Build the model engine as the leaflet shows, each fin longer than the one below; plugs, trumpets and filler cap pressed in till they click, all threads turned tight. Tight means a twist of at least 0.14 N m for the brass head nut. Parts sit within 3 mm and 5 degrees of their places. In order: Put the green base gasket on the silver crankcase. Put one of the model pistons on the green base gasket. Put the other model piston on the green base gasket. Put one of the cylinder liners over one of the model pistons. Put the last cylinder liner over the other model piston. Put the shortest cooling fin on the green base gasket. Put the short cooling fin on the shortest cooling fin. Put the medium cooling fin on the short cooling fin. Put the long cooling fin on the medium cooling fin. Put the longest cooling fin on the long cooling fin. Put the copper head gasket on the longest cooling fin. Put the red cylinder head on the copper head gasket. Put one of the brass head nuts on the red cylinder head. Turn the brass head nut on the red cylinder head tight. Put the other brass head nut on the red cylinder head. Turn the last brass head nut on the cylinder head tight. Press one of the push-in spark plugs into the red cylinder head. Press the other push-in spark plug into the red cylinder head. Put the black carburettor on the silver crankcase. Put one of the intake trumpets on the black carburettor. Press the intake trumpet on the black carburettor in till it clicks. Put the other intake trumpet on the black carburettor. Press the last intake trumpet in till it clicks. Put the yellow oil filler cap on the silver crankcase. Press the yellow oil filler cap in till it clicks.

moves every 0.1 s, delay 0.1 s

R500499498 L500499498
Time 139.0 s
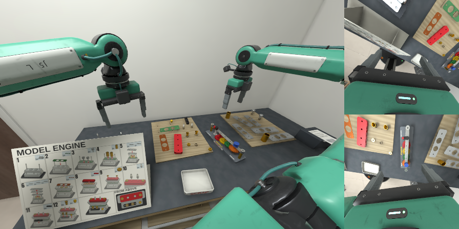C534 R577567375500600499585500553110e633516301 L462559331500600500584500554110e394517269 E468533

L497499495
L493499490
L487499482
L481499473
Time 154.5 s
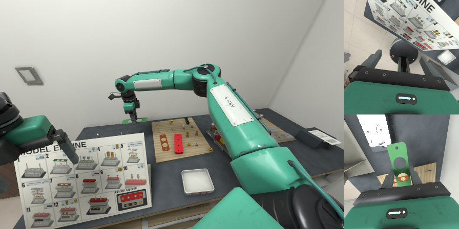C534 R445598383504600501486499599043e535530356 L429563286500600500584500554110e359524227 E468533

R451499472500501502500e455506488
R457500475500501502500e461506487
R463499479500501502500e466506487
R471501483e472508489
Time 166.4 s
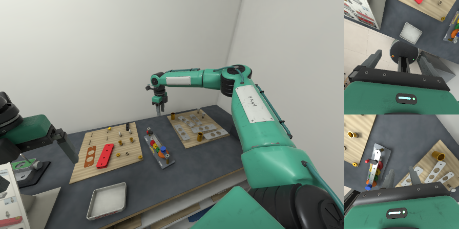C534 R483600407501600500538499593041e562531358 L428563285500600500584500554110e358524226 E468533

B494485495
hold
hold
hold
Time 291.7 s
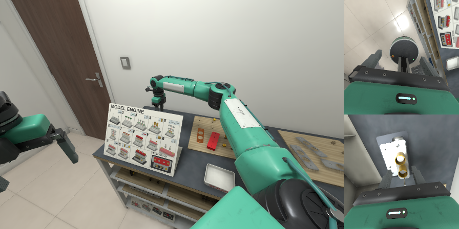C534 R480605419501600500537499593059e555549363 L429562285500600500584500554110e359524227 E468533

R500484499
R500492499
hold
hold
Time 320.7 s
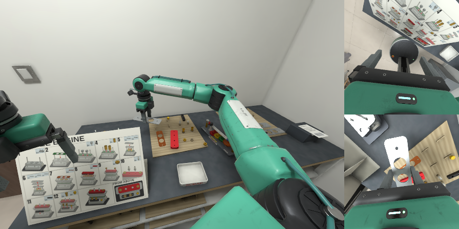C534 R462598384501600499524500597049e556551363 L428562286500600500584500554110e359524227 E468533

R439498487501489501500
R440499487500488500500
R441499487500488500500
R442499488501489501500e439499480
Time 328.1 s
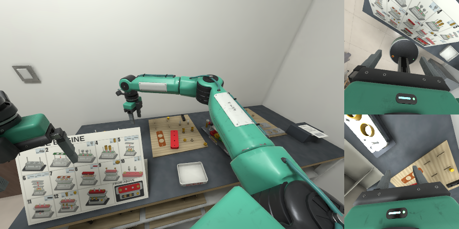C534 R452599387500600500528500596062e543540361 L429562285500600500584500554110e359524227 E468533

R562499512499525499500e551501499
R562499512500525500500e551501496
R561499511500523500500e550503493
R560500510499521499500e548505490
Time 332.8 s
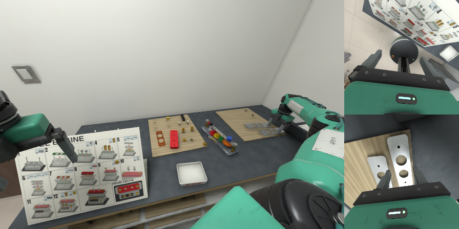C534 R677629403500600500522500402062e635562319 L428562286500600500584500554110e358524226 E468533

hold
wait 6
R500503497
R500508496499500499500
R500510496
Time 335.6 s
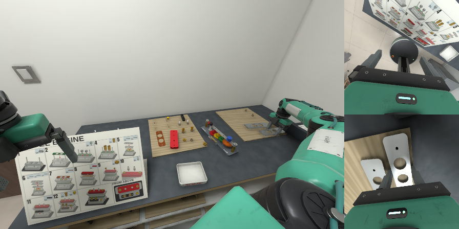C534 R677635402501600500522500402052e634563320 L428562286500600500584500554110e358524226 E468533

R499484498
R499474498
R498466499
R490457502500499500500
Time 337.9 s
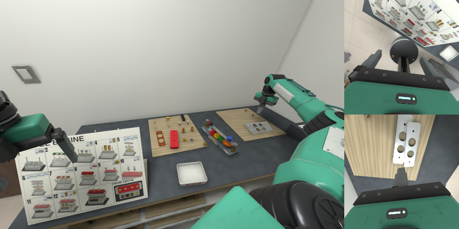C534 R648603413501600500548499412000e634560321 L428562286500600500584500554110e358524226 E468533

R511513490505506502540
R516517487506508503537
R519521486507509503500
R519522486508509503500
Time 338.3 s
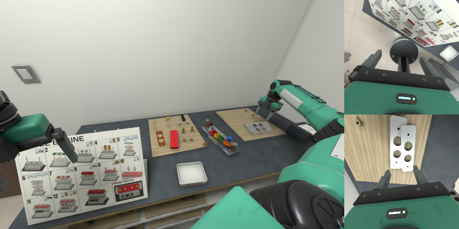C534 R653609410498600506541506409064e638563314 L428562286500600500584500554110e358524227 E468533

R516521488507509502500
R512519491506507502500
R507519495504504501500
R503519499
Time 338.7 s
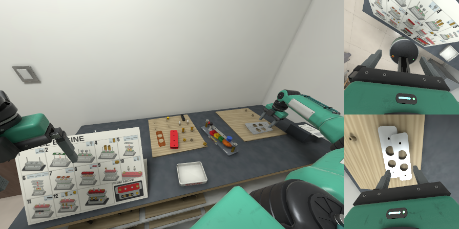C534 R660620405496598517528518406064e643566304 L428562286500600500584500554110e358524227 E468533

R501514501
R499508500
R499503499
hold
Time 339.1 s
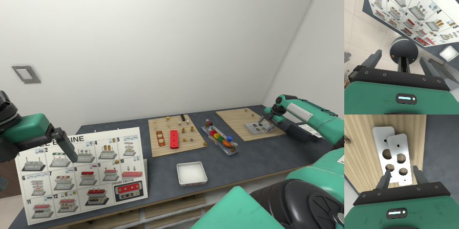C534 R661626406496598518527518405064e644566304 L428562286500600500584500554110e358524227 E468533

hold
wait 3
R501499499
hold
hold
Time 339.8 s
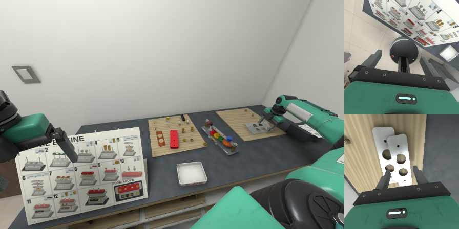C534 R661626406496598518527518406064e643566304 L428562286500600500584500554110e358524227 E468533

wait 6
R499504499
R499511500
R499513501
R499511501
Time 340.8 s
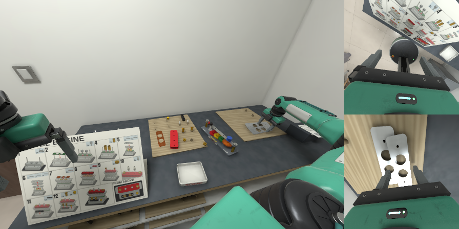C534 R661628406496598518527518406064e643566305 L428562286500600500584500554110e358524227 E468533

R499509501
R500507500
R500504499
hold
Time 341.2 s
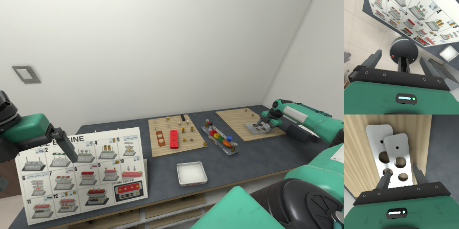C534 R661634407496598518527518406064e642565307 L428562286500600500584500554110e358524227 E468533

hold
R500499499500500500460
R500499499500500500460
R500499499501500500460
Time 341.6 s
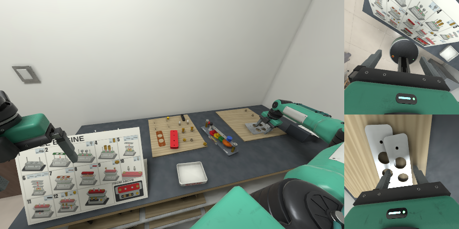C534 R661634407496598517527518405054e642565307 L428562286500600500584500554110e358524227 E468533

R499499499501500500490
R499499499500500500490
R500499499500500500490
hold
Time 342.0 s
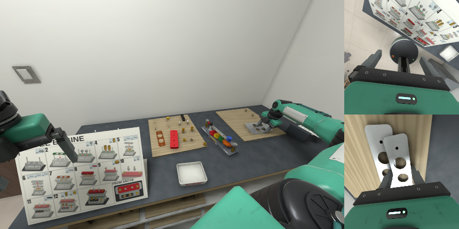C534 R661634407496598518527518406052e642565307 L428562286500600500584500554110e358524227 E468533

hold
R500493498
R500485498
R499475499e500503499
R497466499e500504499
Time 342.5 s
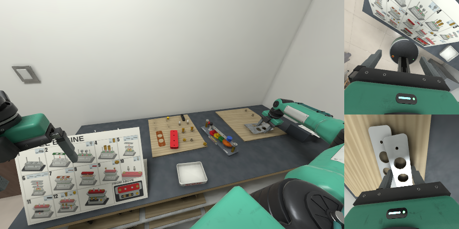C534 R661632407496598518527518406052e643565306 L428562286500600500584500554110e358524227 E468533

R491457498500499500500
R482452496500497499500
R465456494499489499500
R451465492499482500500
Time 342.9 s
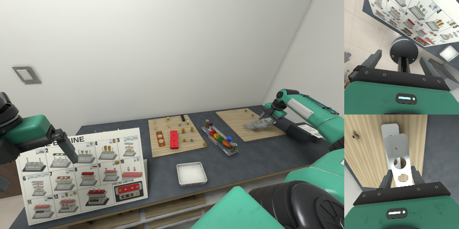C534 R657615407496598518529519406052e643567304 L428563286500600500584500554110e358524227 E468533

R443473491499482500500
R441478491498486500500
R439483491499488500500e497502507
R437487491499489500500
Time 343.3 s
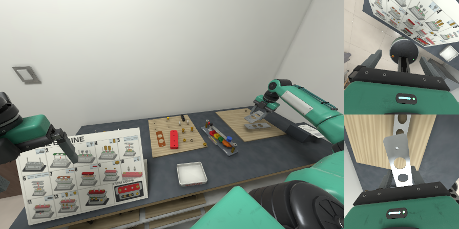C534 R634602403493599515551516416052e644567303 L428563286500600500584500554110e358524227 E468533

R437490490499489501500
R437493490499486501500
R438496490498475500500
R438497489498464499500
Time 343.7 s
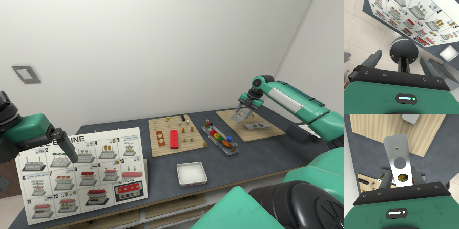C534 R607598400491599513566516426052e643566307 L428562286500600500584500554110e358524227 E468533

R437498490499465499500
R437499490499472499500
R437499490499476499500
R437499489499478499500
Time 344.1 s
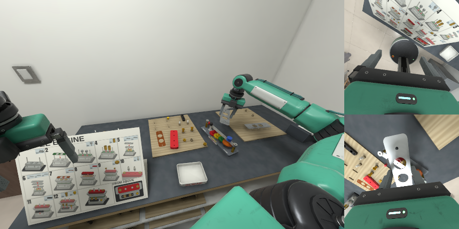C534 R580597396489599506593512465052e637561316 L428562286500600500584500554110e358524227 E468533

R438499489499479499500
R439498490500480499500
R438498491500480499500e470487532
R438498490500479499500e466486533
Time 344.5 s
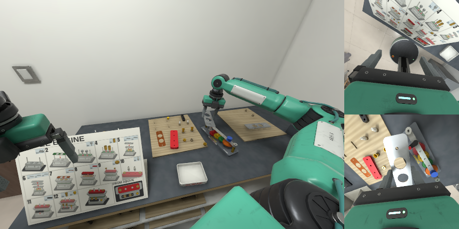C534 R556598392490599501599510493052e627557330 L428562286500600500584500554110e359524227 E468533

R439498490500479499500e463486532
R439499490500480499500
R439498491501480499500
R439498491501479499500
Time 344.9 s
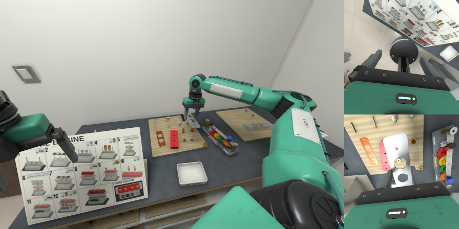C534 R525597388493600498596508528052e611551344 L428562286500600500584500554110e359524227 E468533

R439498491501480500500e449490526
R438499491501480500500e447490523
R439498491501480499500e443493521
R440499491501480499500e443495517
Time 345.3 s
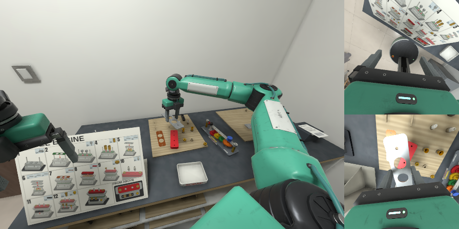C534 R498597384495600497582506557052e589547355 L428562286500600500584500554110e359524227 E468533

R439498491501479500500e440497514
R439498491501479500500e438497510
R439499491502480500500e437498506
R439499492502480500500e436500502
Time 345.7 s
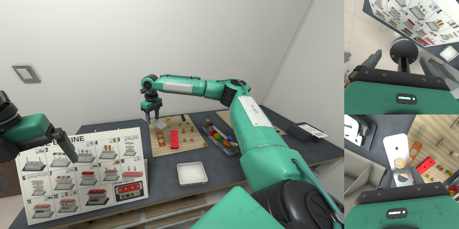C534 R471597381498600496560505580052e564545361 L428562285500600500584500554110e359524227 E468533

R440498492502480500500e438499497
R440498492502480500500e435501493
R439499492502479500500e435502488
R440499492502480500500e435503483
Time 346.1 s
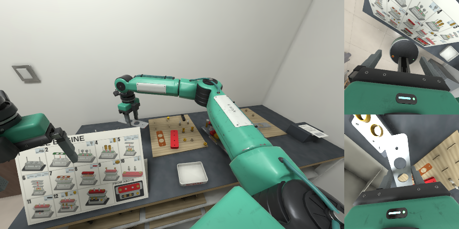C534 R443597377500600497532503595052e536544360 L428562285500600500584500554110e359523227 E468533

R442499493502481501500e436505479
R447499493502481501500e440505475
R459498495502482501500e452504476
R470499497502483501500e463504479
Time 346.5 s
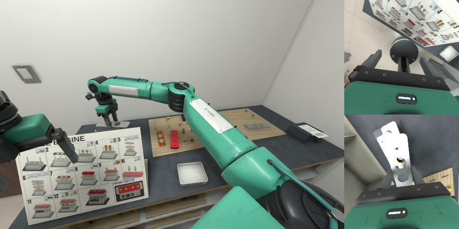C534 R418597374501600499502501600052e509545351 L429562285500600500584500554110e360524227 E468533

R476501498502490501500
R478504498501497500500
R486506499
R496508499
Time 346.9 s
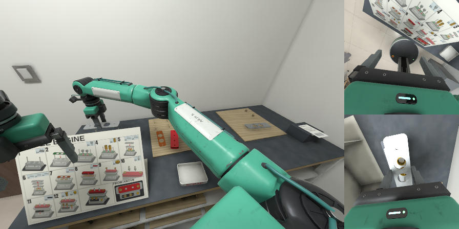C534 R405598372501600500486500599052e493547342 L429562285500600500584500554110e360523227 E468533

R502505500
hold
hold
hold
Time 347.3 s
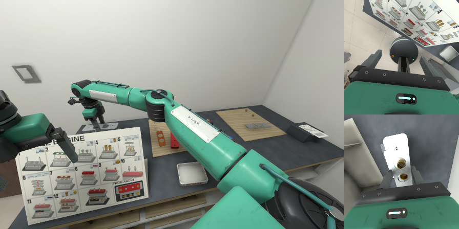C534 R403601372501600501486499599052e492549341 L429562285500600500584500554110e360523227 E468533

hold
hold
hold
R504499500
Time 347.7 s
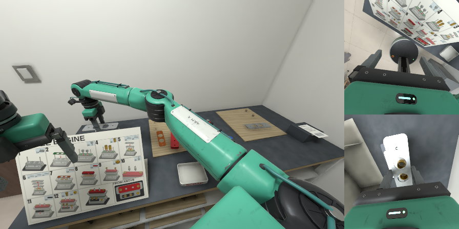C534 R403601372501600501486499599052e492549341 L429562285500600500584500554110e360524227 E468533

hold
hold
R502499499
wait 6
R506500500
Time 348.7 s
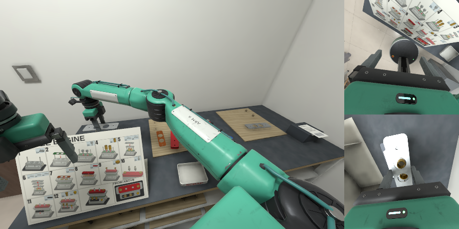C534 R404601372501600501486499599052e493549342 L429562285500600500584500554110e360524227 E468533

R511501500
R513502501500500501500
R513502501
R511503500
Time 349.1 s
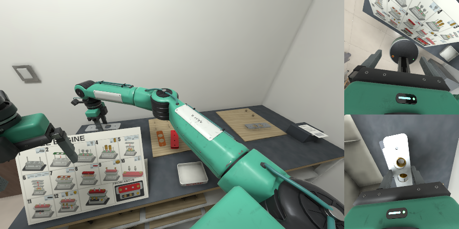C534 R407602373500600501486499599052e497549345 L429562285500600500584500554110e360524227 E468533

R509503499
R505503499
R503503500
hold
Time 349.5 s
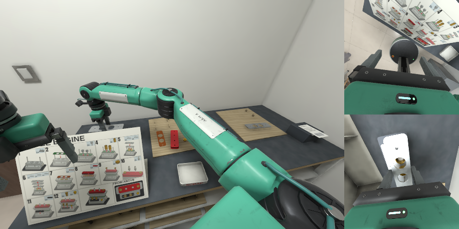C534 R410604373500600501486499599052e501550348 L429562285500600500584500554110e360524227 E468533

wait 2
R502498500
R502494500
R502494499501500500500
hold
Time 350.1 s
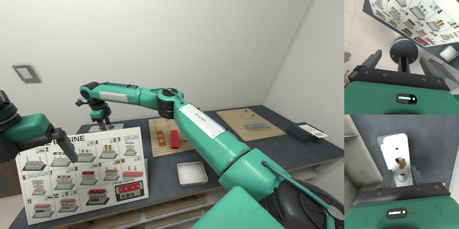C534 R410603373500600501486499599052e501550348 L429562285500600500584500554110e360524227 E468533

hold
hold
hold
hold
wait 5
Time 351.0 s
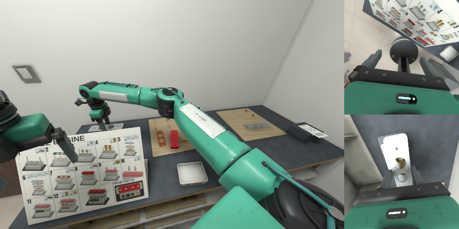C534 R410602373500600502486498599052e501549348 L429562285500600500584500554110e360524227 E468533

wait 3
R501501499
R500504499
R501504500
R501503500
hold
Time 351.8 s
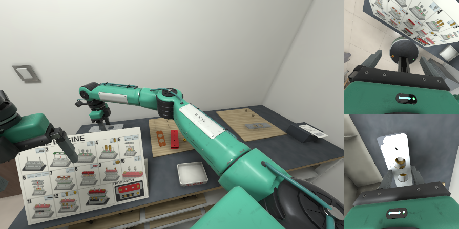C534 R410604373500600502486498599052e501550348 L429562285500600500584500554110e360523227 E468533

hold
R502499499
hold
R502500499
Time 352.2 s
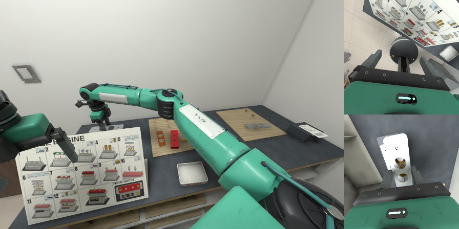C534 R410605373500600502486498599052e501551348 L429562285500600500584500554110e360524227 E468533

R501506500e496502498
R501513500
R502518499
R502519499
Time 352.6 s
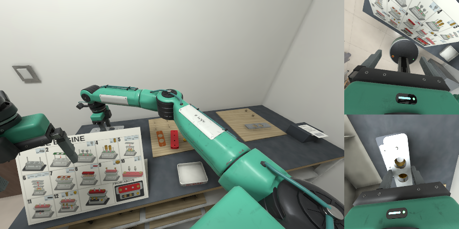C534 R410608373500600502486498599052e501552348 L429562285500600500584500554110e360524227 E468533

R501514500
R502508500
R502503499
hold
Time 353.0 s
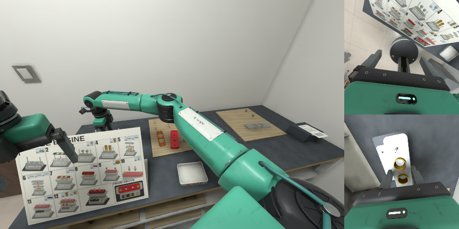C534 R410615373500600502486498599052e501555348 L429562285500600500584500554110e360524227 E468533

hold
R502501499500500500513
hold
hold
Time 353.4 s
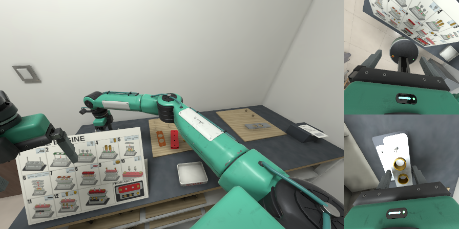C534 R410615373500600502486498599065e501555348 L429562285500600500584500554110e360524227 E468533

hold
R501498499
R501493499
R501487499
R501480499
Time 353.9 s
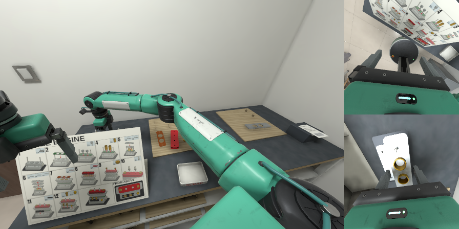C534 R410614373500600502486498599065e501555348 L429562285500600500584500554110e360524227 E468533

R501474499
R501473499e496486496
R502477499500500500507e496487496
R502483500
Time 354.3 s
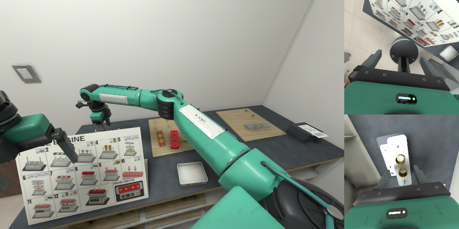C534 R410605373500600502486498599065e501550348 L429562285500600500584500554110e360524227 E468533

R501489500
R501494499
hold
hold
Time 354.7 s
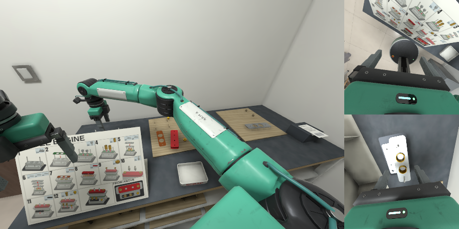C534 R410599373500600502486498599072e501547347 L429562285500600500584500554110e360523227 E468533

hold
hold
B500498497
B500493489
B500485477
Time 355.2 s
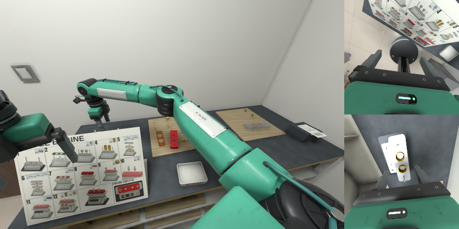C534 R410599373500600502486498599072e500547347 L429562286501600501584499554110e360523226 E468533

B499477465
B498470454
B498465445
B498460437
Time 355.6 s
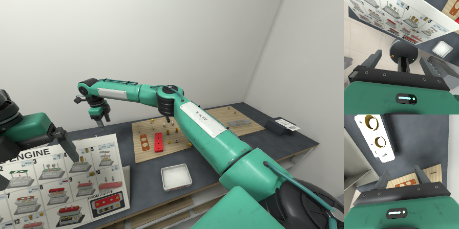C534 R411599373500600502486498599072e497547346 L429562286500600500584499554110e359523223 E468533

B497456431
B496453426
B496452425
B496452425
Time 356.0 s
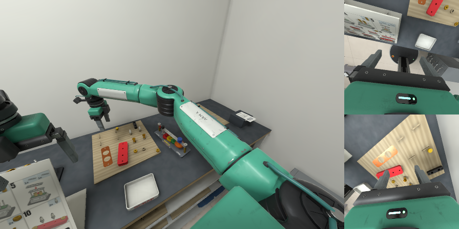C534 R410599373500600502486498599072e495547345 L429562285500600500584500554110e358523221 E468533

B497453427
B497456431
B497461439
B498466446
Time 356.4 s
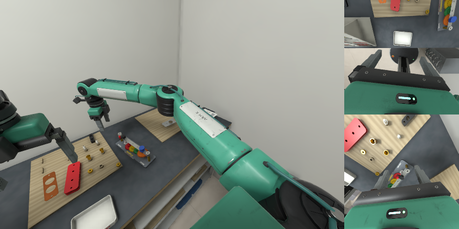C534 R410599373500600502486498599072e495547345 L429562285500600500584500554110e357523221 E468533

B499472456
B499479467
R499499498 B500486478
hold
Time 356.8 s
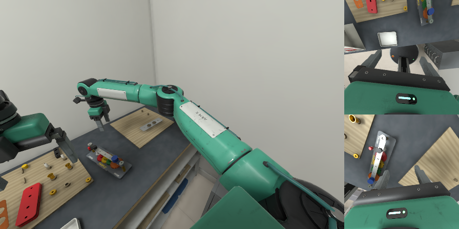C534 R410599373500600502486498599072e500547347 L428562285500600500584500554110e359523226 E468533

hold
hold
hold
hold
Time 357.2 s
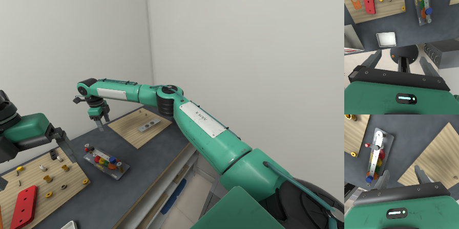C534 R410599373500600502486498599072e501547348 L429562285500600500584499554110e360523227 E468533

hold
hold
hold
R506499504500498500500
